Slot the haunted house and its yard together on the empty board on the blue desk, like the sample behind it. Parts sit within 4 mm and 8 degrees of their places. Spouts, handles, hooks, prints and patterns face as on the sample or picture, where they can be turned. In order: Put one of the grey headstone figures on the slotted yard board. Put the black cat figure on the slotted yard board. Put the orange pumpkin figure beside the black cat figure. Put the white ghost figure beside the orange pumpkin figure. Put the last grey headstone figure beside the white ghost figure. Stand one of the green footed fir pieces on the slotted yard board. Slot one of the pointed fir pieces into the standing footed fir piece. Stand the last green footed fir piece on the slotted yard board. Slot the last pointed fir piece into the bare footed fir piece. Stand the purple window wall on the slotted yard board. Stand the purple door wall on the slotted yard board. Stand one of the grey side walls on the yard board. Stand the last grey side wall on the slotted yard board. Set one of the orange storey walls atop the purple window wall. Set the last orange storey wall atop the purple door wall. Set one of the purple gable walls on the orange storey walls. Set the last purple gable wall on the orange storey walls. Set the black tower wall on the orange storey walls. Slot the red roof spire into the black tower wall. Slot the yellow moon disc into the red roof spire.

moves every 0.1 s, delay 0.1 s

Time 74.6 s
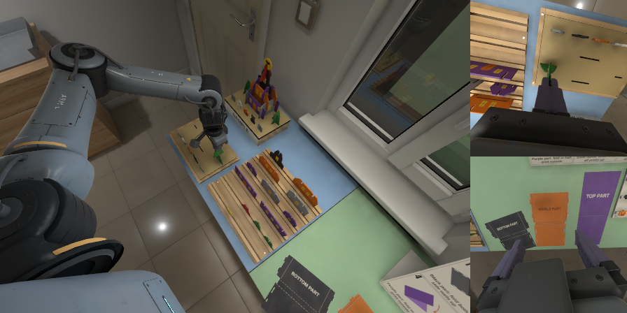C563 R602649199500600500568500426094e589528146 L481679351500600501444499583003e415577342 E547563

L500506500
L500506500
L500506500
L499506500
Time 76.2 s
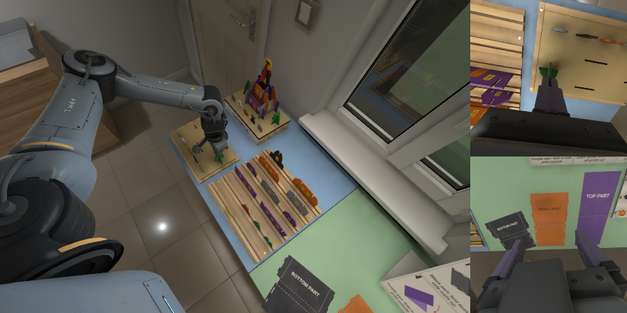C563 R602649199500600500568500426094e589528146 L481688351500600501444499583003e418581342 E547563

L500507499
L500506499
L499506499
L499507499
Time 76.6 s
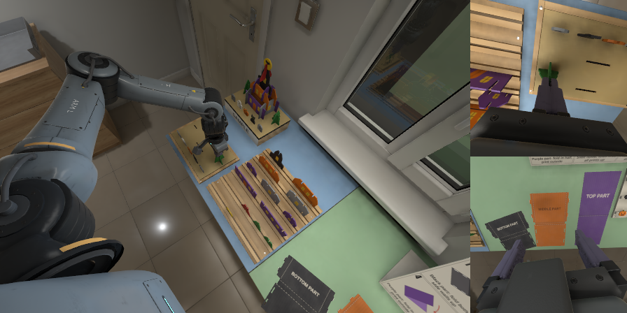C563 R602649199500600500568500426094e589528146 L481690351500600501444499583003e418583342 E547563

L499507499
L500506499
L500504499
hold
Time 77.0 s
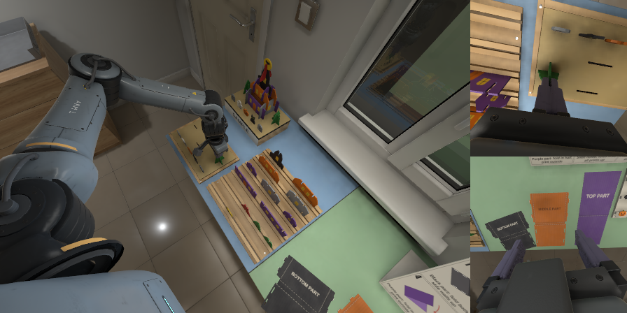C563 R602649199500600500568500426094e589528146 L481692351500600501444499583003e419583342 E547563

L499503499
hold
hold
L500502499500500500525
L500501500
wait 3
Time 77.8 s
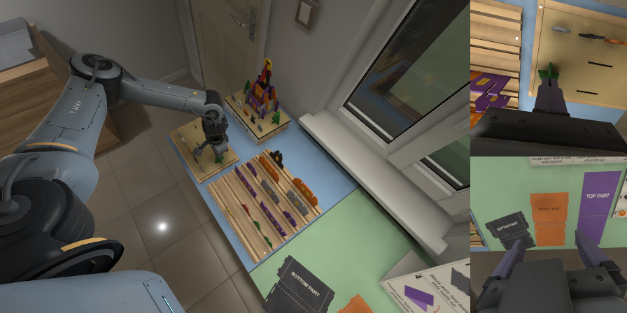C563 R602649199500600500568500426094e589528146 L481693351500600501444499583014e419583342 E547563

hold
hold
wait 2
L500493500
L500487500
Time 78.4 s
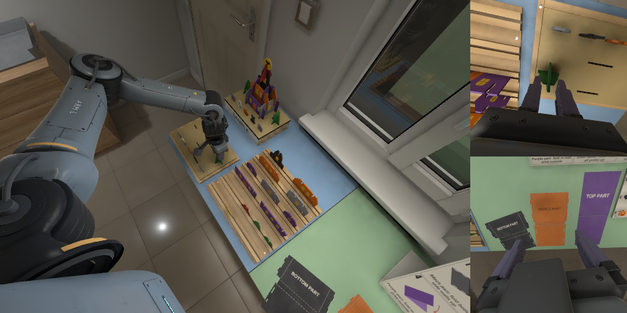C563 R602649199500600500568500426094e589528146 L481692351500600501444499583028e419583342 E547563

L500483500
L500482499
L503484495500504500500e498492501
L507486489499509500500e503492502
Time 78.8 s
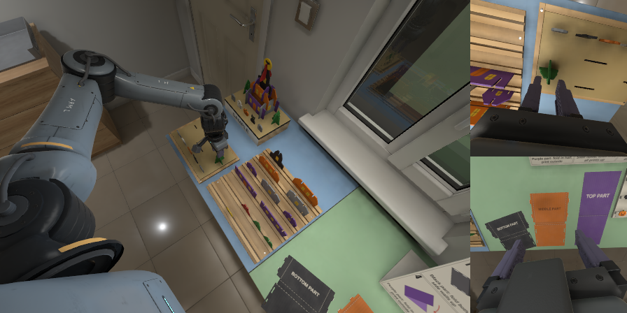C563 R602649199500600500568500426094e589528146 L481685351500600501445499584028e417580342 E547563

L511490480499513500500e507496502
L515493473500515500500e511500502
L518495469500516500500e517499503
L519496467500517501500e522502503
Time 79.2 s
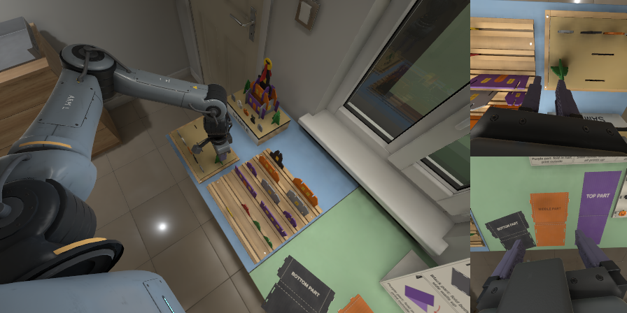C563 R602649199500600500568500426094e589528146 L486680341501600500463500593028e422578343 E547563

L519498467500517500500e524504502
L519500466500516500500
L518500467500516500500
L519501467500516500500
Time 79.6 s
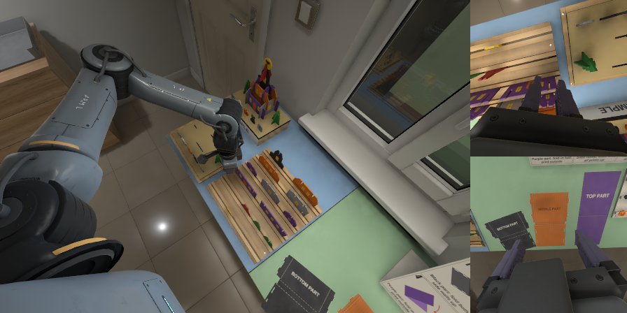C563 R602649199500600500568500426094e589528146 L495679326500600501489499599028e432580344 E547563

L519502466500516500500
L519503466499517500500
L519503467499517500500e534505495
L519504467500516500500e536503494
